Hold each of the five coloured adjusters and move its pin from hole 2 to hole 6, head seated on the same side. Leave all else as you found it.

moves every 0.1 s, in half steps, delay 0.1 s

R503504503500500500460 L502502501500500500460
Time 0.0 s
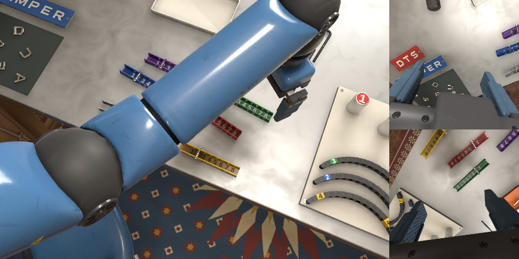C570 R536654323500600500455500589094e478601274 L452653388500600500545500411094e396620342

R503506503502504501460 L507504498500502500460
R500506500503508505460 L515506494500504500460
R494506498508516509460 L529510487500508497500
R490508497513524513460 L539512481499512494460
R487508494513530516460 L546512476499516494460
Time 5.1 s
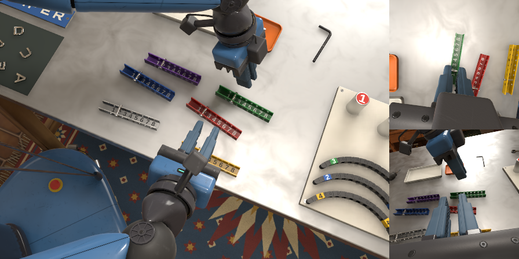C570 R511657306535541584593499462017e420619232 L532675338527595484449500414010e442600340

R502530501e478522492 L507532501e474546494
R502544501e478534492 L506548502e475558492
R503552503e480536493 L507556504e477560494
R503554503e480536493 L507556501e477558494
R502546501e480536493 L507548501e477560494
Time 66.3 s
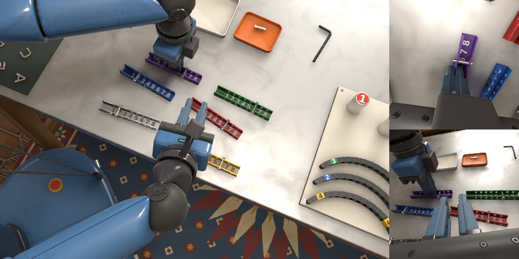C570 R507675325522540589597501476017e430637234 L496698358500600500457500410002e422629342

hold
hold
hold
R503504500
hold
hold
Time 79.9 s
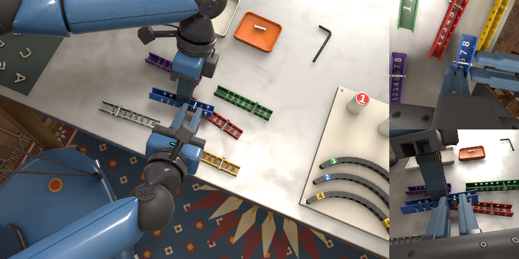C570 R505681324527541587595500470018e428636233 L501685331486591462473459413002e433623342

R489482454 L478514523514508493500
R487482453 L466518534520512491500
R488484461 L457520542526516488500
R493490474 L456520544529516487500
R497496485 L457520545527516489500
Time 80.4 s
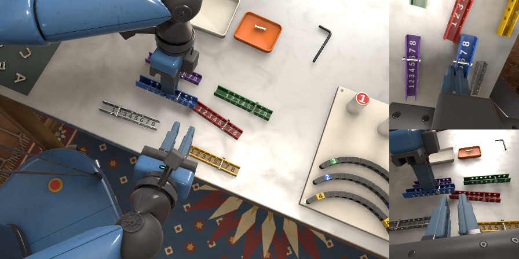C570 R501675312527541587595500470018e418635229 L492689339492598480460478411002e423629340

L460522545527516489500
L468526536522512489500
L481532523514508493500
L493532512507504498500
L499528504
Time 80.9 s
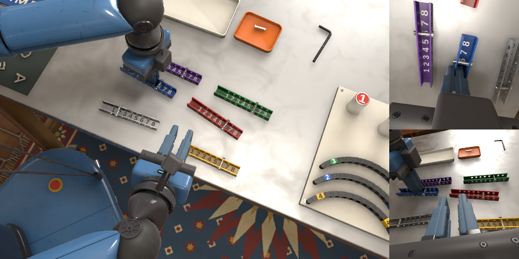C570 R501675311527541587595500470018e416635229 L483695349500600499450499414002e407634337

L502520501
L503514500
L503510500500500500510
L503506500500500500508
hold
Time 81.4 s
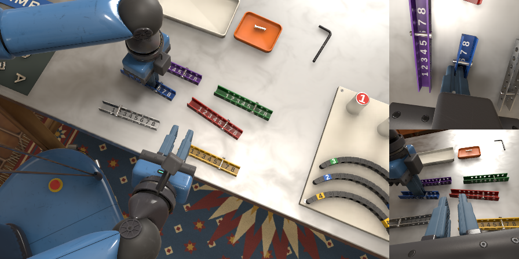C570 R501675311527541587595500470018e417635229 L483698349500600500449500414002e407634337

hold
hold
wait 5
L500504500
hold
hold
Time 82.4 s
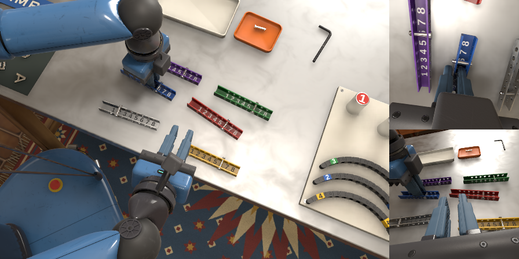C570 R501675311527541587595500470018e417635229 L482698349500600500449500414010e407634337

hold
R499496494500500500523 L502490501
R499488486 L502476501500500500530
R495476478 L504456501
R493468471 L503440500
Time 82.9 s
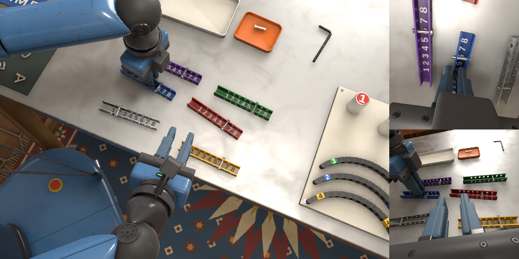C570 R500672309527541587595500470030e415634229 L482694349500600500449500414010e406634337

R491464467 L503434500
R493466468 L502436501
R494474476 L503450503
R499484486 L504468501
R499494494 L504486501
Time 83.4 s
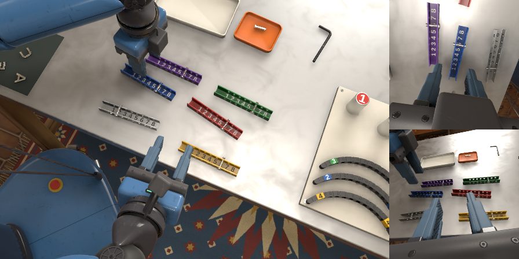C570 R498663301527541587595500470041e408633230 L482677349500600500449500414040e407634337

hold
hold
hold
hold
hold
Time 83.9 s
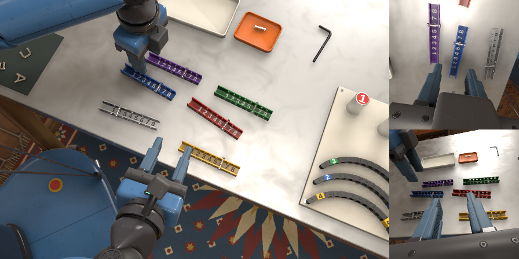C570 R497662300527541587595500470041e407632230 L482675349500600500449500414040e408634337

hold
hold
hold
hold
hold
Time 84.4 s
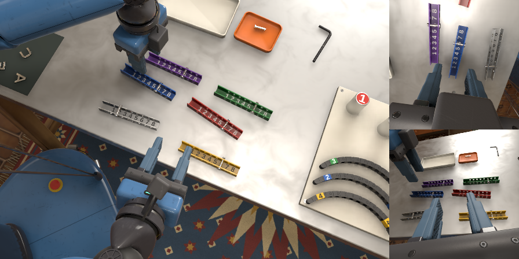C570 R497662300527541587595500470041e407632230 L482675349500600500449500414040e408634337

done
